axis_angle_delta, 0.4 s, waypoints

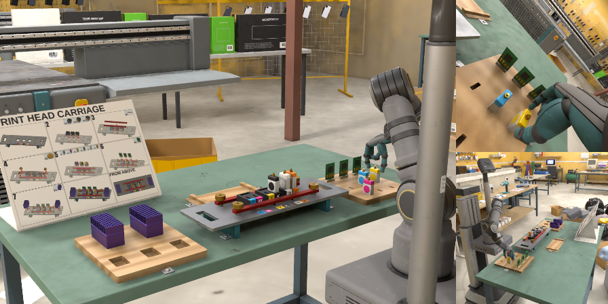R 453 -278 883, 0 1 -100, 100 1 0, 24, tips 12 13 105, 12 65 105, 6 36 62. Base. Camera -693 1029 1390, 80 -54 -26, -56 -83 -1

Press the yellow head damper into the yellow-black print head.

position: 0.0 0.0 -1.4; rotation: -0.02 -0.11 0.99 0.3; gripper: 1.2; thumb: 0.0 0.8 0.0; index: 0.0 -1.0 0.0; middle: 0.0 0.0 0.0
base: 0.0 0.0 0.0
